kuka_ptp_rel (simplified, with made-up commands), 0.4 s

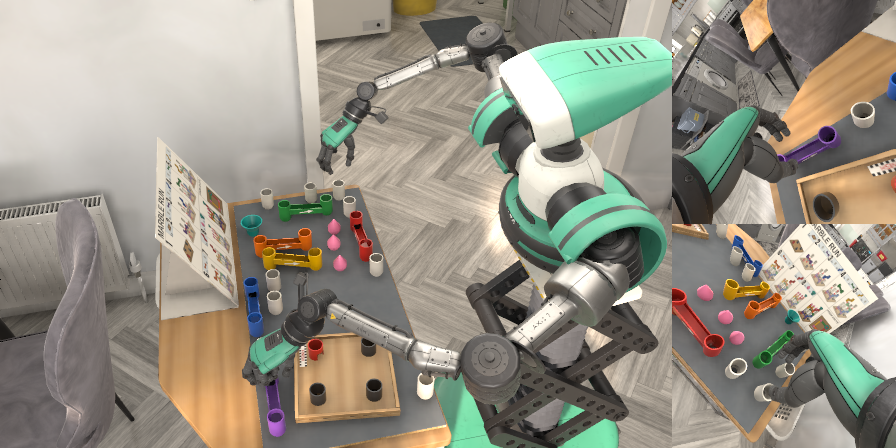R joints 60 108 -75 99 128 -37 -49, 397 -538 870, 1 0 -100, 94 34 1, 46, tips 15 16 125, 24 77 125, 6 78 126, -10 40 66, -21 39 59. L joints 77 30 -74 77 43 -65 51, 660 115 844, -1 0 -100, -100 -1 1, 38, tips 15 -20 124, 24 -73 126, 6 -73 125, -10 -40 66, -21 -39 59. Torso joints 225. Base. Camera 647 967 1942, -12 -76 -64, -98 19 -4

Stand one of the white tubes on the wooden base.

R: PTP_REL {A1 1.25, A2 -4.26, A3 -5.97, A4 -8.22, A5 6.45, A6 0.52, A7 -10.02}
L: PTP_REL {A1 -0.85, A2 -1.33, A3 -0.84, A4 -2.68, A5 -0.71, A6 2.17, A7 0.05}
